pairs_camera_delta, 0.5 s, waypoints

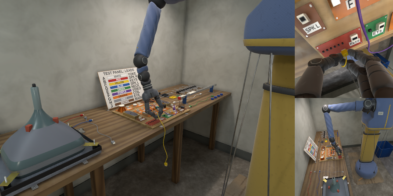R 62 111 1182, 32 94 8, 90 -33 29, 0, tips 0 -13 175, 15 19 179, -15 -3 173. Base. Camera 1232, 0 -96 -29

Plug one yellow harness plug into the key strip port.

position x=+4 y=-30 z=+3 rotation rx=+0.0 ry=+0.5 rz=+0.2 thumb thumb_x=+0 thumb_y=+24 thumb_z=-13 index index_x=+0 index_y=-25 index_z=-11 middle middle_x=+0 middle_y=-8 middle_z=-4 | base forward=+0 left=+0 turn_left=+0.0
